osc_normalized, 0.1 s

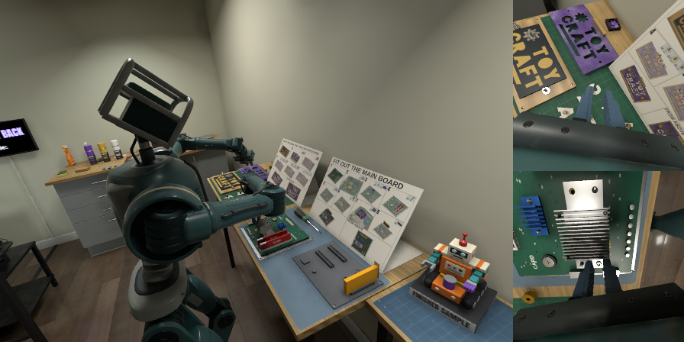R 370 161 45, 1 1 -100, -98 -19 -1, 16. L 488 532 188, 42 52 -75, 77 -64 0, 18. Base. Camera 110 -732 643, 29 89 -36, 92 -36 -13

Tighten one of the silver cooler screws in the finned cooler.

[-0.002, -0.002, 0.003, -0.005, 0.000, -0.005, 0.59, 0.000, 0.000, 0.000, 0.000, 0.000, 0.000, 0.68, 0.000, 0.000, 0.000]
